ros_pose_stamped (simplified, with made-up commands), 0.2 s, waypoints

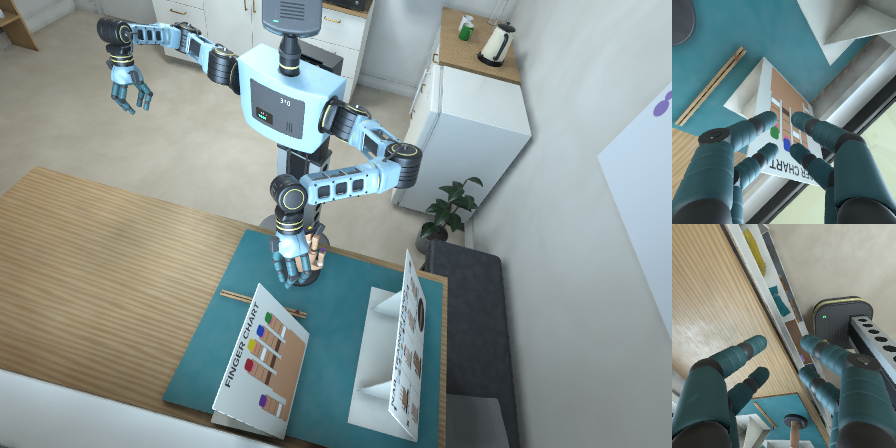R 282 -441 291, 17 13 -98, -98 15 -15, 31, tips 19 -24 131, 19 24 131, -19 23 131, -19 -24 131. L 558 334 310, 32 29 -90, 42 81 41, 12, tips 18 14 131, 19 -14 130, -19 -13 130, -19 14 130. Base. Camera 911 509 1051, -59 -17 -79, -45 88 15
right_pose: {position: {x: 0.2822, y: -0.4410, z: 0.2910}, orientation: {x: -0.652, y: 0.750, z: -0.009, w: 0.108}}
right_gripper: {position: 0.0312}
right_thumb: {thumb_x: 0.0186, thumb_y: -0.0238, thumb_z: 0.1307}
right_index: {index_x: 0.0186, index_y: 0.0236, index_z: 0.1309}
right_middle: {middle_x: -0.0186, middle_y: 0.0235, middle_z: 0.1308}
right_ring: {ring_x: -0.0186, ring_y: -0.0235, ring_z: 0.1310}
left_pose: {position: {x: 0.5582, y: 0.3342, z: 0.3099}, orientation: {x: 0.247, y: 0.944, z: 0.184, w: 0.121}}
left_gripper: {position: 0.0123}
left_thumb: {thumb_x: 0.0182, thumb_y: 0.0142, thumb_z: 0.1306}
left_index: {index_x: 0.0186, index_y: -0.0143, index_z: 0.1302}
left_middle: {middle_x: -0.0186, middle_y: -0.0133, middle_z: 0.1303}
left_ring: {ring_x: -0.0186, ring_y: 0.0138, ring_z: 0.1302}
base: {forward: 0.0000, left: 0.0000, turn_left: 0.000}

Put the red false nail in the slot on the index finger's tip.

right_pose: {position: {x: 0.2829, y: -0.4413, z: 0.2907}, orientation: {x: -0.652, y: 0.751, z: -0.009, w: 0.108}}
right_gripper: {position: 0.0317}
right_thumb: {thumb_x: 0.0186, thumb_y: -0.0245, thumb_z: 0.1307}
right_index: {index_x: 0.0186, index_y: 0.0238, index_z: 0.1309}
right_middle: {middle_x: -0.0186, middle_y: 0.0238, middle_z: 0.1309}
right_ring: {ring_x: -0.0186, ring_y: -0.0236, ring_z: 0.1309}
left_pose: {position: {x: 0.5266, y: 0.3537, z: 0.2428}, orientation: {x: 0.435, y: 0.887, z: 0.148, w: 0.043}}
left_gripper: {position: 0.0146}
left_thumb: {thumb_x: 0.0182, thumb_y: 0.0152, thumb_z: 0.1314}
left_index: {index_x: 0.0186, index_y: -0.0158, index_z: 0.1311}
left_middle: {middle_x: -0.0186, middle_y: -0.0152, middle_z: 0.1312}
left_ring: {ring_x: -0.0186, ring_y: 0.0153, ring_z: 0.1310}
base: {forward: 0.0001, left: 0.0000, turn_left: 0.000}
